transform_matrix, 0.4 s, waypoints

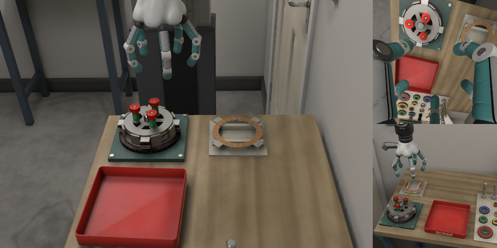R 531 49 1108, 0 0 -100, 66 75 0, 103, tips 0 -64 147, 55 -18 147, 34 46 147, -34 46 147, -55 -17 147. Base. Camera 1372 173 1562, -80 -8 -59, -7 100 -5
matrix: -0.750 0.662 0.002 0.531 0.662 0.750 0.000 0.049 -0.002 0.001 -1.000 1.108; gripper: 0.103; thumb: 0.000 -0.064 0.147; index: 0.055 -0.018 0.147; middle: 0.034 0.046 0.147; ring: -0.034 0.046 0.147; little: -0.055 -0.017 0.147
base: 0.000 0.000 0.000

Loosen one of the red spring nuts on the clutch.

matrix: -0.531 0.847 0.002 0.499 0.847 0.531 -0.002 0.037 -0.003 0.000 -1.000 1.089; gripper: 0.078; thumb: 0.000 -0.048 0.145; index: 0.033 -0.011 0.142; middle: 0.020 0.028 0.142; ring: -0.020 0.028 0.142; little: -0.033 -0.011 0.142
